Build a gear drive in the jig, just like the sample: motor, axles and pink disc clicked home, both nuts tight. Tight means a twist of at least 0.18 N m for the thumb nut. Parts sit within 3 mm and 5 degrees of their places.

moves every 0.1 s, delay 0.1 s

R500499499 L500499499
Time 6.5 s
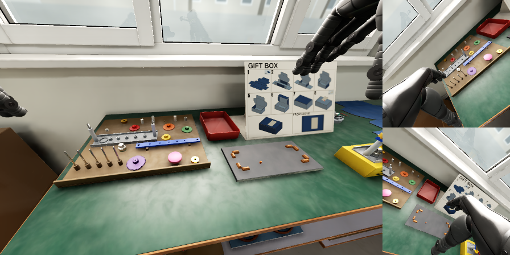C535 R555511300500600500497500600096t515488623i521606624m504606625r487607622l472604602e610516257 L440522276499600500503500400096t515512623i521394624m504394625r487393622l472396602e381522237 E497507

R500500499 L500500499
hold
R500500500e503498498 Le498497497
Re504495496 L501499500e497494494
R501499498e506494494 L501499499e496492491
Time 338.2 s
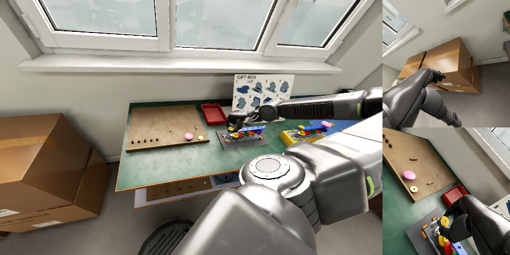C546 R567616361500600501444500583010t515530624i515565625m506544563r490541557l478542551e614518291 L391578255500600500571500429096t515512623i521394624m504394625r487393622l472396602e387544162 E454541

R499499500500514500500e511517490
R499499500500515500500
R499498500500515500500
R499499500500525500500
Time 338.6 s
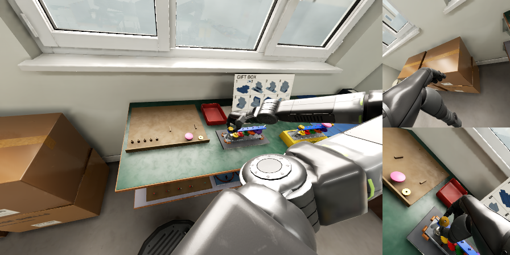C547 R567616360500600500459500591010t514530624i515565625m506545563r490542556l478542551e616522288 L391577255500600500571500429096t515512623i521394624m504394625r487393622l472396602e387544162 E454541

R499499500500541500500
R499499500500551500500
R500499500500553500500
R500499501500553499500
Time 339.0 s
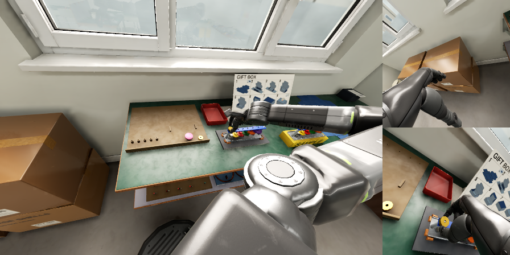C547 R567616360499600500503500600010t514530624i515565625m506545563r490542556l478542551e620535290 L391577255499600500571500429096t515512623i521394624m504394625r487393622l472396602e387544162 E454541

R499499501500554499500
R499499500499554499500
R500499499499554500500
R500500499499553500500
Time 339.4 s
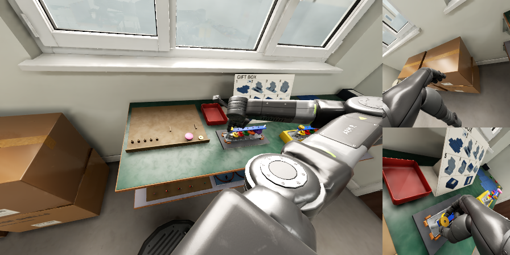C547 R567615361499600501578500562011t515530624i515565625m506545563r490542556l478542551e614544308 L391577255500600500571500429096t515512623i521394624m504394625r487393622l472396602e388544162 E454541

R500500499499552499500
R500499499498538499500
R500499499498518500500
hold
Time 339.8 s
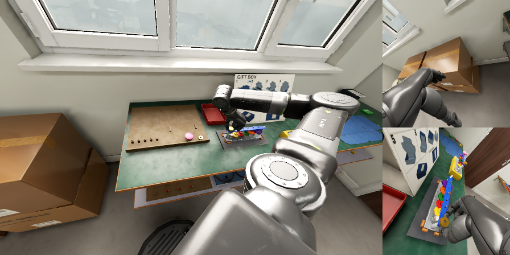C547 R567615361500600501600500499011t514529624i515564625m506545563r490542556l478542551e605550320 L391577255500600500571500429096t515512623i521394624m504394625r487393622l472396602e388544161 E454541

hold
R500499499500498500500t502507498i500494498r500501500
R500498499500493500500t500502500i500499500r500501500
R500497499500474500500t500499500i500501500r500499500
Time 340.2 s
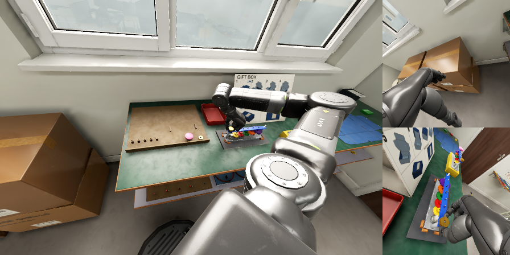C547 R567616361500600501600500496011t514529624i515565625m506545563r490542556l478542551e605550321 L391577255500600500571500429096t515512623i521394624m504394625r487393622l472396602e388544162 E454541

R500495499500455500500t500499500i501501500r500499500e521490474
R500493499500445500500t500499500i501502500e525486464
R500494499500442500500t500498500i500502500e527481455
R500496499500442500500e526477449
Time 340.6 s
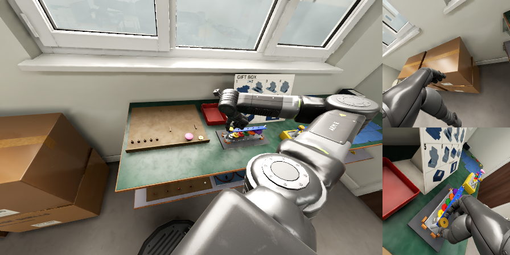C547 R567615360500600500592500540014t514527624i516566625m506545563r490542556l478542551e612546312 L391577255500600500571500429096t515512623i521394624m504394625r487393622l472396602e388544161 E454541

R499498499501442500500e521476447
R499498499501441500500i500501500m500499504r500500503l500499503
R499499498500443500500m500500506r500499504
R499498499500456501500m500500506r500497505l501498506
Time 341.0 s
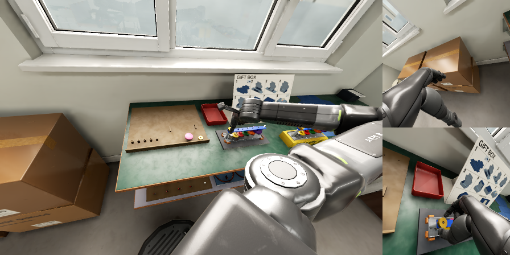C546 R567614361501600500521500598017t514525624i515568625m506545564r490542557l478542551e620536292 L391578255500600500571500429096t515512623i521394624m504394625r487393622l472396602e387544162 E454541

R500498501501468501500t501499500m500500504r500499506l500499503
R500499501501475501500e494479498
R499499500500476501500m500500502r500501503l500500502
R499499499500477501500m500500502r500500502e483468512
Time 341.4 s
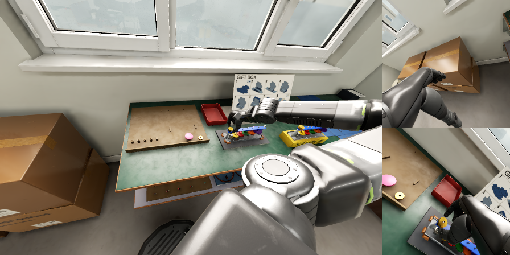C546 R567614360501600500469500595017t515524624i516569625m506544570r490540564l478540556e619526286 L391578255499600500571500429096t515512623i521394624m504394625r487393622l472396602e387544162 E454541

R500499501500480500500m500500502e489481509
R500499502501484500500m500500502l500500502
R499499501501485500500m500500502
R500499499500484500500
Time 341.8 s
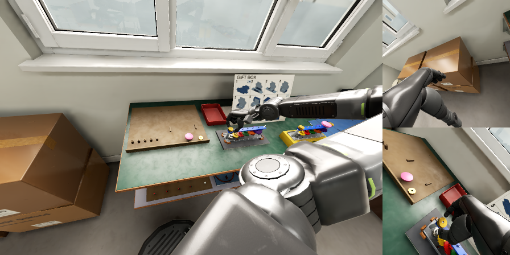C546 R567614361501600500443500582018t515524624i516569625m506544572r490540566l478540558e615520289 L391578255500600500571500429096t515512623i521394624m504394625r487393622l472396602e388544162 E454541

R499499499500484500500l501499501
R499499499500484500500m500500501
R499500500500484500500
R499500500499475500500
